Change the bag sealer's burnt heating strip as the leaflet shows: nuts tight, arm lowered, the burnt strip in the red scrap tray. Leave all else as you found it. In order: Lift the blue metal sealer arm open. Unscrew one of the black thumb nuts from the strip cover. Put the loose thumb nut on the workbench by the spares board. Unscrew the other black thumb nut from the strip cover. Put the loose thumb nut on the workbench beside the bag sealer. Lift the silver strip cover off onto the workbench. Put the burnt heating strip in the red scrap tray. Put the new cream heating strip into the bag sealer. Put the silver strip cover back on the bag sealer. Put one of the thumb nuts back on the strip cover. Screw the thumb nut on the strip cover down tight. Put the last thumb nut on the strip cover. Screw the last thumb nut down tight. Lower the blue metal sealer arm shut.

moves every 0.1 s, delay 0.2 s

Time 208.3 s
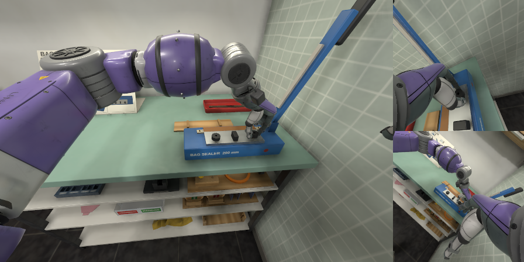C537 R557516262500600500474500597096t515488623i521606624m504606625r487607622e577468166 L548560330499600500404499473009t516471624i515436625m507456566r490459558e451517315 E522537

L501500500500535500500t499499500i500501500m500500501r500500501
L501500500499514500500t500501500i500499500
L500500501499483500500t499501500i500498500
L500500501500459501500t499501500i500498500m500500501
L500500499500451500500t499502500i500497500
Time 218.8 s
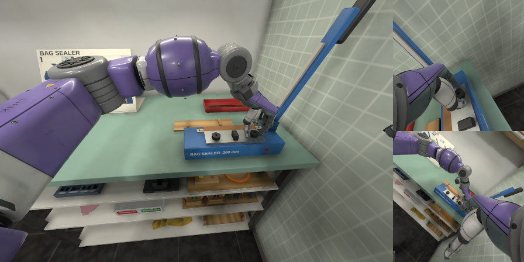C537 R557515261500600500474500597096t515488623i521606624m504606625r487607622e577468166 L548560330499600500403499475016t516475624i516432625m507457568r490460559e451519315 E522537

L501499500501446499500t499501500m500500505r500500505
L500500500501444500500t499500501r500500505
Re500501500 L501500500500442501500i499499500e547485492
L501500500500442501500t499498500i499502500m500500502r500500502e552486488
L500500500500440501500t500495500i500504500e554491485
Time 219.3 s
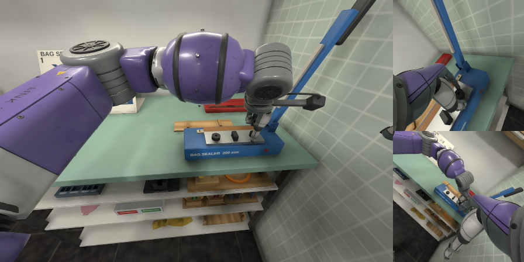C537 R557516262500600500474500597096t515488623i521606624m504606625r487607622e577468166 L548560330501600500464500407018t516477624i516430625m507457572r490460565e461513314 E522537

L499500499500444501500t500495500i500505500e552489481
L499500499500456501500t500496500i500505500e541489482
L500499499500470501500t500496500i500505500e528490485
L500500499500485501500t500498499i500503499
Lt501493498i501507498m500500498r500500498
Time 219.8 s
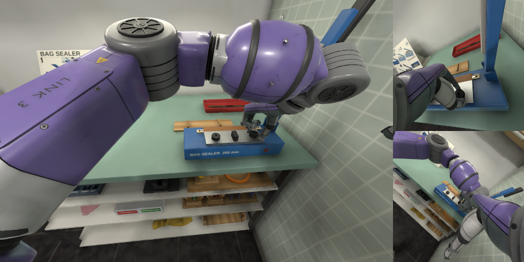C537 R557516262500600500474501597096t515488623i521606624m504606625r487607622e576467166 L548560330501600500552500415012t515472624i515434626m507457574r490460566e485507307 E522537

Lt502489496i502512496m500500497r500500497
Lt502488497
Li502513496m500500497r500500497
Lm500500497r500500497
Lm500500497
Lm500500497r500500497
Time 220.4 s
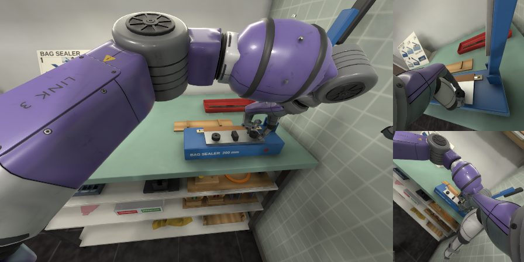C537 R557516262500600500474500597096t515488623i521606624m504606625r487607622e577468166 L548560330500600500559500419009t515470624i516435625m507457571r490460563e488506305 E522537

hold
Lm500500497r500499497
hold
Lm500500497
L500499499500512500500m500499498r499499499
L500500500500534500500e471490509
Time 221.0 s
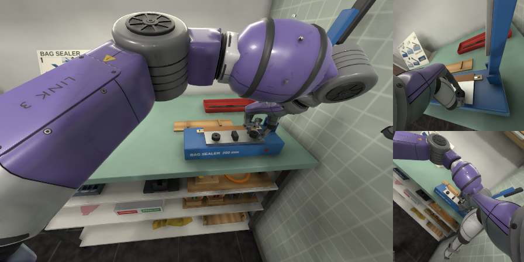C537 R557516262500600500474500597096t515488623i521606624m504606625r487607622e577468166 L548560330500600500559500419009t515470624i516435625m507457565r490459558e488506305 E522537

L500500500499551500500
L500499500499557500500m500499499r500499499
L500500500500558500500e449503513
L500500499500558499500
L500499499499556499500
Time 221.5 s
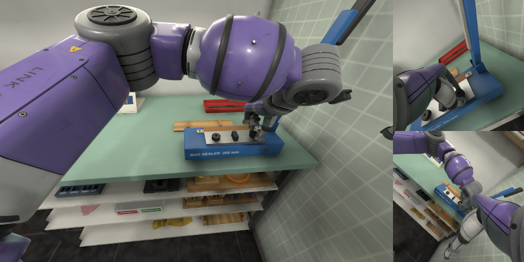C537 R557516262500600500474500597096t515488623i521606624m504606625r487607622e577468166 L548561330499600500500500400010t516470624i515435625m507455563r489458556e473504310 E522537

L500500500499555500500e463516506
L501500500500552500500
L501499500500550499500
L501499500499548499500
L501499500500550499500e507531505
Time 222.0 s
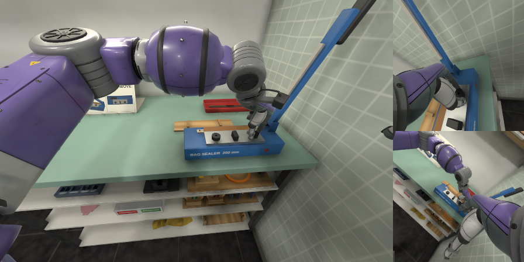C537 R557516262500600500474500597096t515488623i521606624m504606625r487607622e577468166 L548560330499600500415499447010t516470624i515435625m507455563r490457556e452510314 E522537

L501499500500551500500i501511497e521539504
L500500499500543500500t500494499i501505499
L500500499499532500500t499500500i500499500
L500500499500505500500t499501500i500498500
L500501500500473501500t499501500i500498500
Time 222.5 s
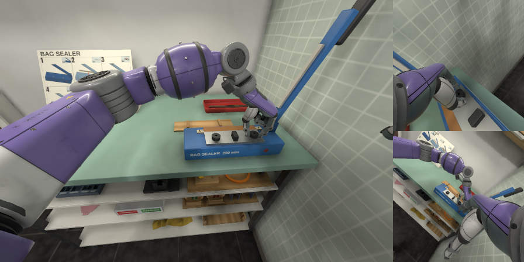C537 R557516262500600500474500597096t515488623i521606624m504606625r487607622e577468166 L548560330500600500404500528011t517472624i515436625m507455562r490457556e457526316 E522537

L499500500501453501500t499501499i500497500
L500500499500448501500t500502499i500496500
L500500499500450500500
L500501500500450500500t500502500m500500501r500500501e504488499
L500500500500449500500m500501505r500501505
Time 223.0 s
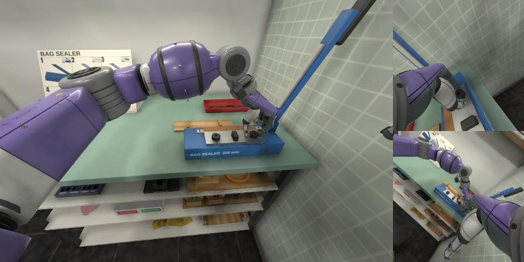C537 R557516262500600500474500597096t515488623i521606624m504606625r487607622e577468166 L548560330499600500401499485016t516474624i515432625m507455563r490457556e452523316 E522537

L501500500501446500500m500502507r500503506
L501499500501443500500t499501500i500499500m500502508r500502507
Re500500501 L501500500501441500500m499500506r500501505e546482492
L500500500500441501500t499499500i500501500m499500505r500500504
Re500500501 L500500500500441501500t500496500i500507500e554485484
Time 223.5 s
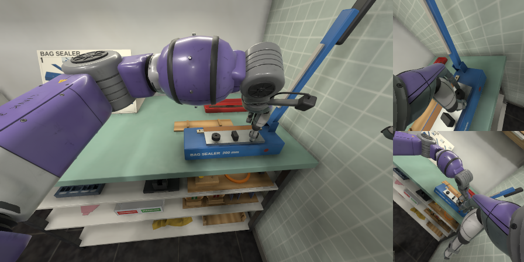C537 R557516262500600500474500597096t515488623i521606624m504606625r487607622e577468166 L548560330500600500454500411018t516476624i515430625m507457569r490460562e461516315 E522537

L500501499500443501500i500509500m500500502e553480479
L500499499500454501500t500496500i500504500e542479479
L500499498500473501500t500497500i500498500e526486485
L499499499500506501500t500497501e496487497
L499499500500537501500
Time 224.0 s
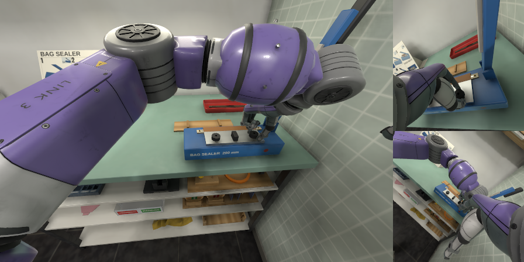C537 R557516262500600500474500597096t515488623i521606624m504606625r487607622e576468166 L548560330501600500548500412012t515473624i515434626m506457574r490460566e485507307 E522537

L499500500500555500500t499500500i500502500
L500500500499557500500t500495498i500507499m500500499r500500499
L500500500499559500500t500490496i501512497m500500497r500500497
L499500500500559500500t500487496i501513496e449514511
L499500500500556499500i502511497m500500497r500500497
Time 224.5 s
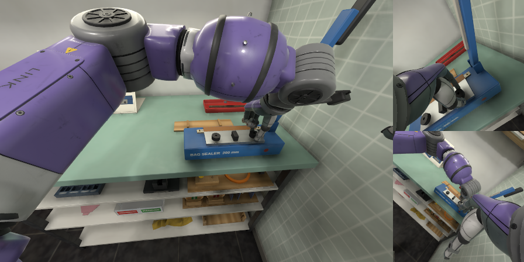C537 R557516262500600500474500597096t515488623i521606624m504606625r487607622e577468166 L548560330500600500493500400011t516472625i515433626m506457574r490460566e471505311 E522537

L499499500500555499500i502511497m500500497r500500497
L499499501499552499500m500500497
L500499501499551499500m500500497r500499497e489521504
L501499501499550499500
L501499501500549499500m500500497r500499497e512530504
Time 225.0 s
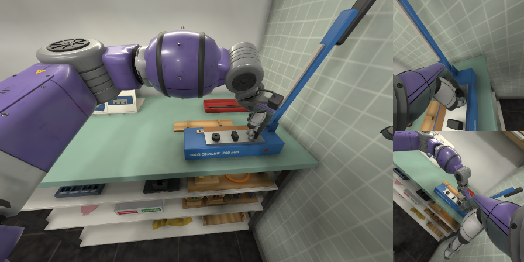C537 R557516262500600500474500597096t515488623i521606624m504606625r487607622e577468166 L548561329499600500412499452009t516470624i515435625m506457569r490460561e452514315 E522537

L501499501500549499500t499491498i501508498
L501500501499540499500t499497499i500503499m500500501r500500501
L501500500499524499500t499500500i500499500
L501499500500493500500t499501500i500498500
L501500500500465501500t499501500i500497500
